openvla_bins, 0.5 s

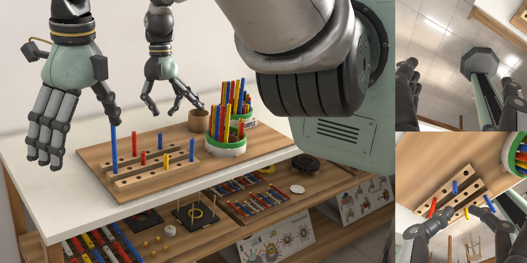R -93 -58 1151, 2 96 27, 100 -2 -3, 22, tips 0 -20 145, 23 103 129, 0 19 146, -23 103 129. L -176 5 646, -4 89 46, 51 -38 77, 126, tips 0 76 145, 23 -74 147, 0 -74 147, -23 -74 147. Base. Camera 633, 5 -89 -46

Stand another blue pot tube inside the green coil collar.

120 172 149 127 130 130 43 128 128 128 128 128 128 128 128 128 128 128 128 128 128 128 128 128 128 255 128 128 128 128 128 128 128 128 128 128 128 128 128 128 128
